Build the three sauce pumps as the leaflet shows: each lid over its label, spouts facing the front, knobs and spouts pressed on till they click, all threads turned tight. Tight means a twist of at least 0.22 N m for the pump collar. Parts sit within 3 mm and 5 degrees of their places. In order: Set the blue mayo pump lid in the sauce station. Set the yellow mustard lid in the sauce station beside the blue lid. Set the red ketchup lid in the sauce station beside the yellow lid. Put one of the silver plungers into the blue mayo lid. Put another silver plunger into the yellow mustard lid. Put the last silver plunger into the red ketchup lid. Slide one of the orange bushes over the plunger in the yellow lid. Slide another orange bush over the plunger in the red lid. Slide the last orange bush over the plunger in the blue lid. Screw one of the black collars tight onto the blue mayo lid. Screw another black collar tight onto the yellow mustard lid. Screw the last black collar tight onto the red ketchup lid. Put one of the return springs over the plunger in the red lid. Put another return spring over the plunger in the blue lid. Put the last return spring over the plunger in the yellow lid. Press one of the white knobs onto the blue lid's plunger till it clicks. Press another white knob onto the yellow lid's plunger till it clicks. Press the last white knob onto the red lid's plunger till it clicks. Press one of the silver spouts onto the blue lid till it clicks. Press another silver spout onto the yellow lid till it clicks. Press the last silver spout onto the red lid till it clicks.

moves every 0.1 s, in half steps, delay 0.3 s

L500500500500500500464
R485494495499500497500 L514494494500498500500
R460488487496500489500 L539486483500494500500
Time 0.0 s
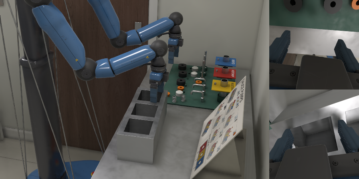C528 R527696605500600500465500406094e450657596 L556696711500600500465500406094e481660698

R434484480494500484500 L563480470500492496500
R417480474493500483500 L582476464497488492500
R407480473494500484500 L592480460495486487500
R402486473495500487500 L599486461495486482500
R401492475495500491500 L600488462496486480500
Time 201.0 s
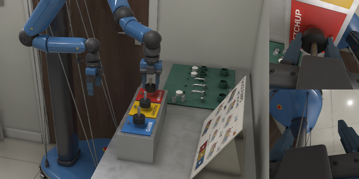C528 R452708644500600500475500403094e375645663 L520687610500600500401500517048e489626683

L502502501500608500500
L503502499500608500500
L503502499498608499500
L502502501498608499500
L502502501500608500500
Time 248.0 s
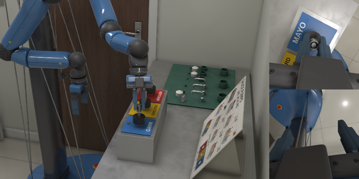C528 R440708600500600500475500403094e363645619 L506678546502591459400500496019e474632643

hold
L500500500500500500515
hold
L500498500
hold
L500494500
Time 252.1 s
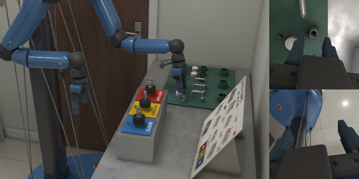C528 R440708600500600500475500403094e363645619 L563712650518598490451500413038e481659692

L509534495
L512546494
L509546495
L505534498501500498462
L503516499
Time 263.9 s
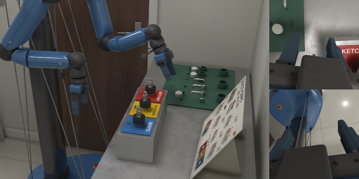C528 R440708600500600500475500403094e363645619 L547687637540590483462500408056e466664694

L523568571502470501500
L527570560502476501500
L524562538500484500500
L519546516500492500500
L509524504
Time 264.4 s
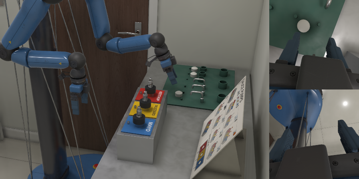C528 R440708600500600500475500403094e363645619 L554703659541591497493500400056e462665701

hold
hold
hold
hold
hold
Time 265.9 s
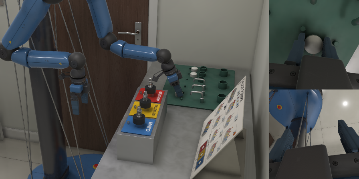C528 R440708600500600500475500403094e363645619 L562724664541591500500500400037e467664700

hold
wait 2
L500484500
L499468497
L495450487500504500500
L491438473500510500500
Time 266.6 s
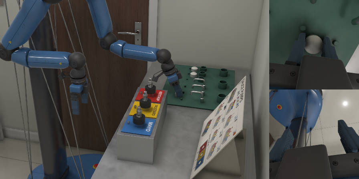C528 R440708600500600500475500403094e363645619 L562724664541591500500500400036e467664700

L484432450500516500500
L478432430500522500500
L473438418502528501500
L471444413501530503500
L470448410499530502500
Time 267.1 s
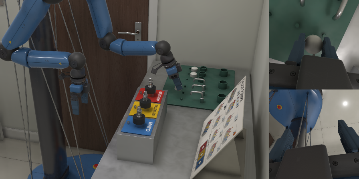C528 R440708600500600500475500403094e363645619 L560710657541591497493500400036e467664698

L468452409498532499500
L465454410498534499500
L464454409500534500500
L462454408499534502500
L462458408499534502500
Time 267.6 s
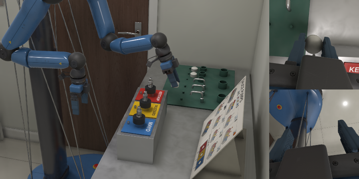C528 R440708600500600500475500403094e363645619 L552695633538591486465500406036e470662691

L462460408500534500500
L459462409500536500500
L457464410500536500500
L454466411499534502500
L454464411499534502500
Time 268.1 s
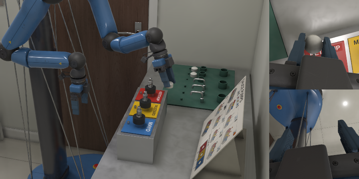C528 R440708600500600500475500403094e363645619 L541683608532591475437500422036e473658679

L454464411498536499500
L452464410498536499500
L451464412499534502500
L450464414500534500500
L449464413500534500500
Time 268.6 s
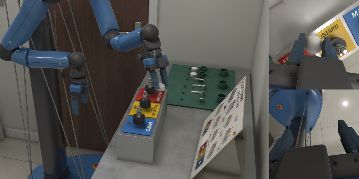C528 R440708600500600500475500403094e363645619 L529673583521591466415500448036e476650665

L447466412500534500500
L448472415497532501500
L453494426497528501500
L462516442500522500500
L478532467500514500500
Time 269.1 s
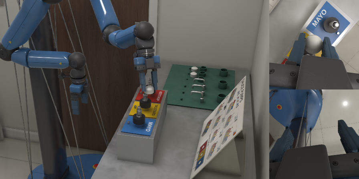C528 R440708600500600500475500403094e363645619 L514663559509592461402500478036e476637649

L492540489
L500528500
hold
hold
hold
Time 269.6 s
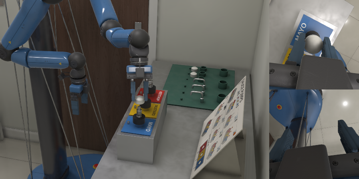C528 R440708600500600500475500403094e363645619 L506668545501592460400500496036e475630642

L498504499
L497506501
L497512501
L500516500
L500520500
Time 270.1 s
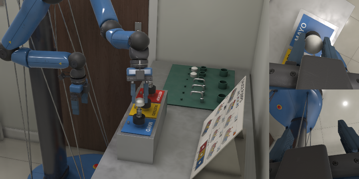C528 R440708600500600500475500403094e363645619 L506670545502591460400500495036e475630642

L499518502
L499512502
L500504500
hold
hold
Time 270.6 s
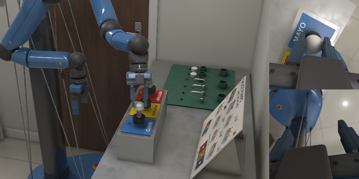C528 R440708600500600500475500403094e363645619 L506674546502591460400500495036e475631643

L500508500
L500514500
L499520502
L500524500
L500526500
hold
L502516501
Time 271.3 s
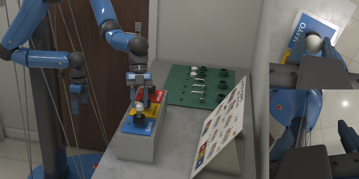C528 R440708601500600500475500403094e363645619 L506674545502591459400500495036e475631643

L501506503
L500498500503502499500
L500492500
L499498502
L499504502
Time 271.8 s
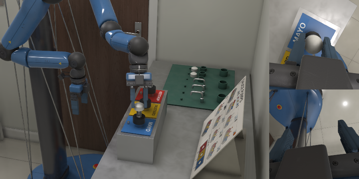C528 R440708600500600500475500403094e363645619 L506674545502591459400500495036e475632643

L499506502
hold
hold
L502502501502500501516
L500496500
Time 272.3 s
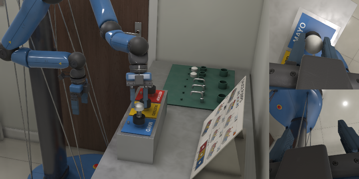C528 R440708600500600500475500403094e363645619 L506674545502591459400500496036e474631643

L500472500
L501444503500498500520
L506436514500496500500
L516446532502494501500
L530470561502488501500
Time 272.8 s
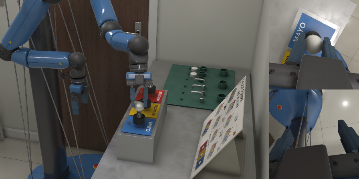C528 R440708600500600500475500403094e363645619 L506672545502591460400500496036e475631642

L543496587503484499500
L546514598504482500500
L548522599504480502500
L549528597504480502500
L547530596504480502500
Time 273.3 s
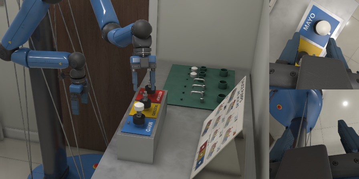C528 R440708600500600500475500403094e363645619 L512661558505592461401500487056e476637648

L546532598504480500500
L546532598504480500500
L546530598504480502500
L547528596504480502500
L545528595504480502500
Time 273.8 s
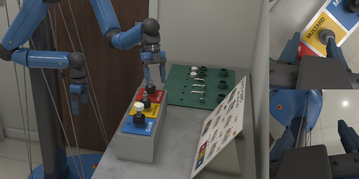C528 R440708600500600500475500403094e363645619 L525668585512593465405500469056e478649665

L544528597504478502500
L544526597504478502500
L544526597504480502500
L544526597504480502500
L544526599504478502500
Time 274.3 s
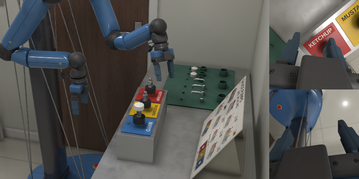C528 R440708600500600500475500403094e363645619 L538676612516594470413500451056e477657680

L544526599504478502500
L543526596504480502500
L543526596504480502500
L542526598504478502500
L544526599504478502500
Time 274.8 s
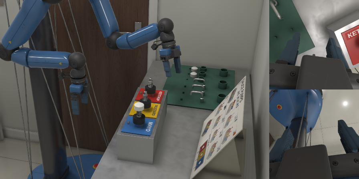C528 R440708600500600500475500403094e363645619 L550684639520595476424499434056e476660691

L544526599504480502500
L542526598503480504500
L542524598503478504500
L541524600504478502500
L539522599504480502500
